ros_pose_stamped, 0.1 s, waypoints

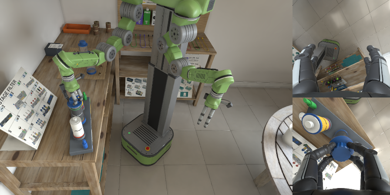R 632 -75 220, 0 -1 -100, -9 100 -1, 26, tips 19 -21 146, 18 21 146, -18 23 146, -18 -23 146. L 180 511 222, 0 0 -100, 98 20 0, 126, tips 18 74 147, 18 -74 147, -18 -74 147, -18 74 147. Base. Camera 947 687 965, -57 -46 -68, -68 73 8
right_pose: {position: {x: 0.6315, y: -0.0748, z: 0.2197}, orientation: {x: 0.046, y: -0.999, z: 0.003, w: 0.002}}
right_gripper: {position: 0.0259}
right_thumb: {thumb_x: 0.0191, thumb_y: -0.0206, thumb_z: 0.1458}
right_index: {index_x: 0.0184, index_y: 0.0212, index_z: 0.1458}
right_middle: {middle_x: -0.0184, middle_y: 0.0230, middle_z: 0.1458}
right_ring: {ring_x: -0.0184, ring_y: -0.0229, ring_z: 0.1458}
left_pose: {position: {x: 0.1797, y: 0.5106, z: 0.2215}, orientation: {x: 0.634, y: 0.773, z: -0.001, w: 0.001}}
left_gripper: {position: 0.1261}
left_thumb: {thumb_x: 0.0184, thumb_y: 0.0740, thumb_z: 0.1466}
left_index: {index_x: 0.0184, index_y: -0.0741, index_z: 0.1465}
left_middle: {middle_x: -0.0184, middle_y: -0.0741, middle_z: 0.1465}
left_ring: {ring_x: -0.0184, ring_y: 0.0741, ring_z: 0.1465}
base: {forward: 0.0000, left: 0.0000, turn_left: 0.000}

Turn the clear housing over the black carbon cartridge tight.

right_pose: {position: {x: 0.6317, y: -0.0753, z: 0.2209}, orientation: {x: -0.282, y: -0.959, z: 0.002, w: 0.004}}
right_gripper: {position: 0.0104}
right_thumb: {thumb_x: 0.0188, thumb_y: -0.0009, thumb_z: 0.1379}
right_index: {index_x: 0.0184, index_y: -0.0077, index_z: 0.1328}
right_middle: {middle_x: -0.0184, middle_y: -0.0060, middle_z: 0.1333}
right_ring: {ring_x: -0.0184, ring_y: 0.0061, ring_z: 0.1333}
left_pose: {position: {x: 0.1801, y: 0.5100, z: 0.2217}, orientation: {x: 0.636, y: 0.772, z: -0.002, w: -0.001}}
base: {forward: -0.0004, left: -0.0002, turn_left: 0.001}
